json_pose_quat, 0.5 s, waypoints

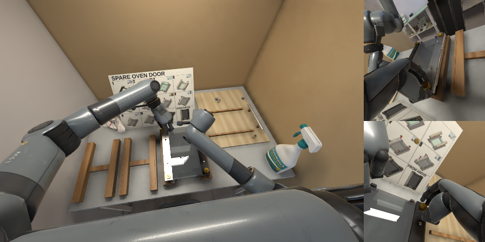R 509 -139 49, 0 0 -100, 97 -24 0, 24, tips 16 26 123, 25 67 125, 6 66 125, -13 41 61. L 511 27 50, 0 -1 -100, 75 66 0, 23, tips 16 -27 124, 25 -66 124, 6 -66 124, -13 -40 64. Base. Camera 122 -10 659, 57 -8 -82, -14 -99 0
{"right": {"position": [0.509, -0.139, 0.049], "rotation": [0.002, 0.787, 0.616, 0.000], "gripper": 0.024, "thumb": [0.016, 0.026, 0.123], "index": [0.025, 0.067, 0.125], "middle": [0.006, 0.066, 0.125], "ring": [-0.013, 0.041, 0.061]}, "left": {"position": [0.511, 0.027, 0.050], "rotation": [0.001, 0.411, 0.912, -0.003], "gripper": 0.023, "thumb": [0.016, -0.027, 0.124], "index": [0.025, -0.066, 0.124], "middle": [0.006, -0.066, 0.124], "ring": [-0.013, -0.040, 0.064]}, "base": [0.000, 0.000, 0.000]}

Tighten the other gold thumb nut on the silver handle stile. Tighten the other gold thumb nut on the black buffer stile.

{"right": {"position": [0.508, -0.140, 0.050], "rotation": [0.000, 0.411, 0.912, -0.001], "thumb": [0.016, 0.027, 0.123], "middle": [0.006, 0.067, 0.125], "ring": [-0.013, 0.040, 0.065]}, "left": {"position": [0.510, 0.029, 0.050], "rotation": [-0.001, -0.056, 0.998, 0.002], "gripper": 0.022, "thumb": [0.017, -0.027, 0.124], "middle": [0.006, -0.067, 0.124], "ring": [-0.013, -0.040, 0.067]}, "base": [0.000, 0.000, -0.001]}
